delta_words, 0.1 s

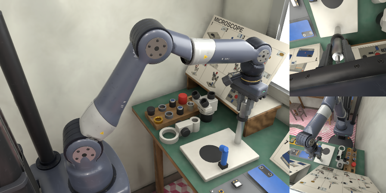R 313 580 724, 0 100 0, -52 0 86, 25. Base. Camera 766, -3 57 82, 100 6 0

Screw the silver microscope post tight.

R away 1 cw 4 close 24 B500500500
